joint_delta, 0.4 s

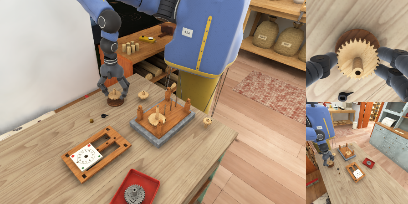R joints 122 46 -123 129 -70 11 56, 602 -247 53, 1 0 -100, -39 92 0, 59, tips 0 -41 176, 15 40 178, -15 40 178. Torso joints 565. Base. Camera 1211 290 687, -67 -34 -65, -48 87 4

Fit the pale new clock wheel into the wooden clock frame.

R523462527499493544591485t500509499i500493499m500493499 T499
